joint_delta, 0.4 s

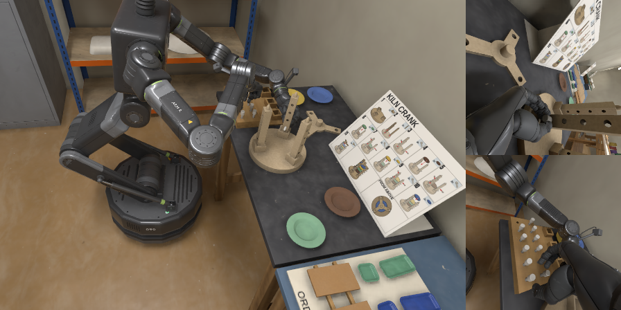R joints 75 54 -64 128 78 -68 11, 395 -111 913, 0 0 -100, 50 87 0, 38, tips 15 20 124, 24 73 126, 6 73 126, -10 40 66, -21 39 60. L joints 57 4 -50 58 101 -45 48, 570 -164 878, -38 -93 1, -80 33 50, 8, tips 16 -35 124, 23 -58 126, 6 -58 125, -10 -43 56, -22 -42 51. Torso joints 229. Base. Camera 205 -1095 1669, 12 68 -73, 99 -6 11

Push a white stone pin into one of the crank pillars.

R500500500500500500500501t500499500i500500500r500500500l500500500 L499498498503497504504492t501492498i500506499m500503499r500500500l500500500 B500500500
